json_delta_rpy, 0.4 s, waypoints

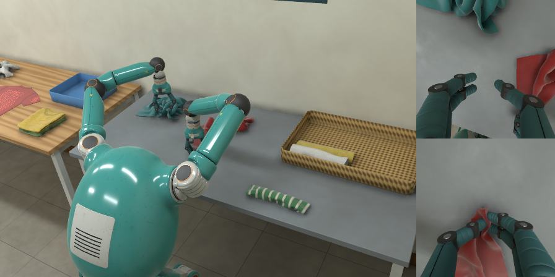R 454 -10 27, -1 1 -100, -40 92 1, 0, tips 0 -7 142, 12 9 145, -12 9 145. L 578 234 139, 0 -1 -100, 43 -90 1, 30, tips 0 24 145, 12 -24 147, -12 -23 146. Base. Camera -796 -928 1153, 68 46 -56, 50 -86 -10

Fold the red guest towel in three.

{"right": {"position": {"x": -45.4, "y": -10.6, "z": 0.1}, "rotation": {"roll": 0.1, "pitch": 0.4, "yaw": -2.8}, "thumb": {"thumb_x": 0.0, "thumb_y": 17.7, "thumb_z": -10.0}, "index": {"index_x": 0.0, "index_y": -14.6, "index_z": -7.0}, "middle": {"middle_x": 0.0, "middle_y": -15.5, "middle_z": -7.1}}, "left": {"position": {"x": -0.1, "y": 0.0, "z": 0.2}, "thumb": {"thumb_x": 0.0, "thumb_y": 0.3, "thumb_z": 0.1}, "index": {"index_x": 0.0, "index_y": 0.3, "index_z": -0.3}, "middle": {"middle_x": 0.0, "middle_y": -0.2, "middle_z": -0.2}}, "base": {"forward": 0.0, "left": -0.2, "turn_left": 0.0}}
